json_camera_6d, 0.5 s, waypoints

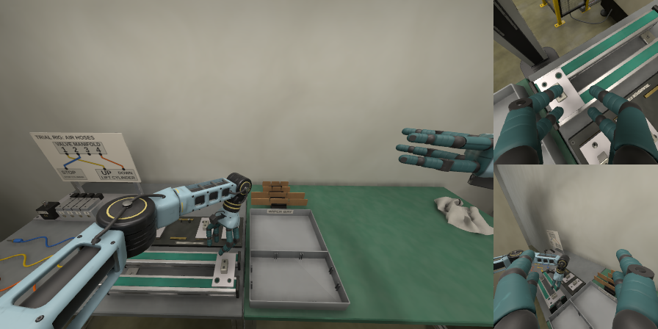R 320 -40 323, -77 -26 58, 63 -23 74, 112, tips 19 -66 131, 19 66 131, -19 66 131, -19 -66 131. L -94 276 564, -30 95 8, -81 -30 50, 36, tips 19 26 131, 19 -26 131, -19 -26 131, -19 26 131. Base. Camera 1516, 0 -86 -51
{"right": {"position": [0.320, -0.040, 0.323], "rotation": [0.061, -0.939, -0.340, 0.633, -0.227, 0.740], "gripper": 0.112, "thumb": [0.019, -0.066, 0.131], "index": [0.019, 0.066, 0.131], "middle": [-0.019, 0.066, 0.131], "ring": [-0.019, -0.066, 0.131]}, "left": {"position": [-0.094, 0.276, 0.564], "rotation": [-0.501, -0.085, -0.861, -0.810, -0.304, 0.501], "gripper": 0.036, "thumb": [0.019, 0.026, 0.131], "index": [0.019, -0.026, 0.131], "middle": [-0.019, -0.026, 0.131], "ring": [-0.019, 0.026, 0.131]}, "base": [0.000, 0.000, 0.000]}

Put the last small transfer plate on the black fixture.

{"right": {"position": [0.320, -0.040, 0.323], "rotation": [0.060, -0.939, -0.340, 0.634, -0.227, 0.740], "gripper": 0.112, "thumb": [0.019, -0.066, 0.131], "index": [0.019, 0.066, 0.131], "middle": [-0.019, 0.066, 0.131], "ring": [-0.019, -0.066, 0.131]}, "left": {"position": [-0.075, 0.301, 0.539], "rotation": [-0.020, -0.004, -1.000, -1.000, -0.008, 0.020], "gripper": 0.036, "thumb": [0.019, 0.025, 0.131], "index": [0.019, -0.026, 0.131], "middle": [-0.019, -0.027, 0.131], "ring": [-0.019, 0.027, 0.131]}, "base": [0.000, 0.000, 0.000]}
